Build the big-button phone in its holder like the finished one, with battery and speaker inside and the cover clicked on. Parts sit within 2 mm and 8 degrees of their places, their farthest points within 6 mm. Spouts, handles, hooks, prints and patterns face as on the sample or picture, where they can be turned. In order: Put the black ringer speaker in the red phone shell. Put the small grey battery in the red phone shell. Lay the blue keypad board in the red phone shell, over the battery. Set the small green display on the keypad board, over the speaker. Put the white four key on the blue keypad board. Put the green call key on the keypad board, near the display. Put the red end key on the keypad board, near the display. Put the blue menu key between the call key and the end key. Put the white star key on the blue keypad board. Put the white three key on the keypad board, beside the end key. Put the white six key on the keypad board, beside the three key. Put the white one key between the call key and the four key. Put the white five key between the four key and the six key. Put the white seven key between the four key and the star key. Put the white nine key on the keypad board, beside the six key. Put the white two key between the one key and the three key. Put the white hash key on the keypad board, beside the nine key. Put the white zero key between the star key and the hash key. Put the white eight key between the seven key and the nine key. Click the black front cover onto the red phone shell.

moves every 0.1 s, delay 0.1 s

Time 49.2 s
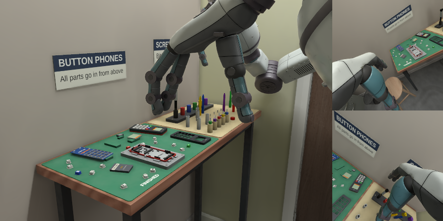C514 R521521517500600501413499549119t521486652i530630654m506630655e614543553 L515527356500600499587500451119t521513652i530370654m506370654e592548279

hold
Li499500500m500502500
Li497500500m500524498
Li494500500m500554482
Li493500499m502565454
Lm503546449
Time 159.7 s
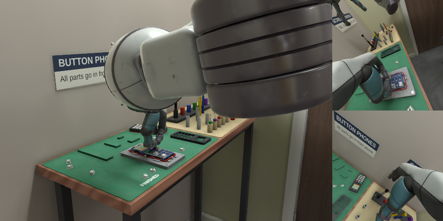C514 R521521517500600501413499549119t521486652i530630654m506630655e614543553 L493577437499600500464499407000t524456633i527429636m509445579e523502312

L508504503499509499500
hold
hold
L500500500
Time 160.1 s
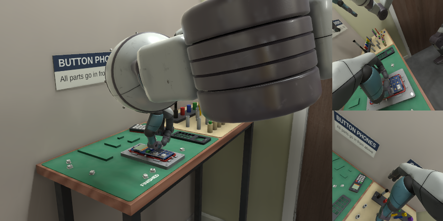C514 R521521517500600501413499549119t521486652i530630654m506630655e614543553 L496578438500600499454499411000t524456633i527429636m509445579e521504316

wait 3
L502502501
L503505501
L503507501
L502506501
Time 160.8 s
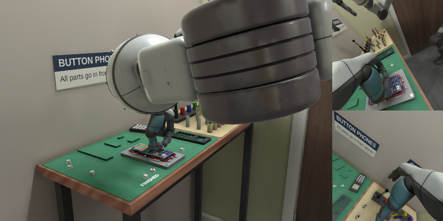C514 R521521517500600501413499549119t521486652i530630654m506630655e614543553 L497580438500600499454499411000t524456633i527429636m509445579e521504316

L501505501
L500504500
Lt501494497m500499499
Lt501495498i500504499
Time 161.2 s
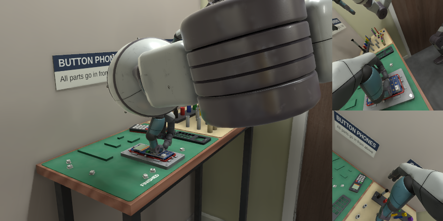C514 R521521517500600501413499549119t521486652i530630654m506630655e614543553 L497581438500600499454499411000t524456633i527429636m509445579e521505316

Lt500498499i500501499m500500501
Lt500501500i500499500m500501501
hold
Li500499500
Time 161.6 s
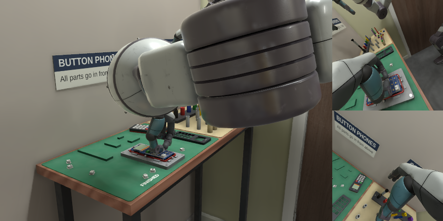C514 R521521517500600501413499549119t521486652i530630654m506630655e614543553 L497581438500600499454499411000t524456633i527428636m509445579e521505316

hold
Lt500501500
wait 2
L500498500
L500496500
L500493500t500499500i500499500m500501503
